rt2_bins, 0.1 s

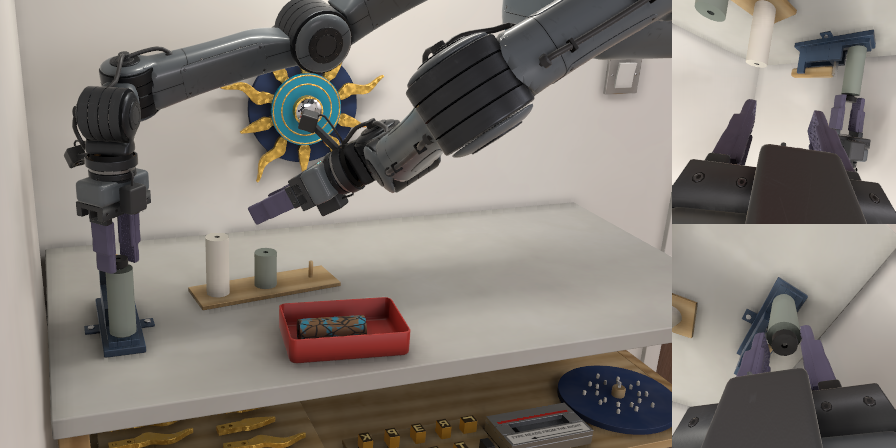R 644 -155 141, 0 0 -100, 75 66 0, 36. L 421 -166 196, 65 -55 -53, 65 76 1, 58. Base. Camera 717 964 609, -31 -88 -35, -95 32 3

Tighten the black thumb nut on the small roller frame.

0 128 128 128 128 128 128 229 128 128 128 128 128 128 97 128 128 128
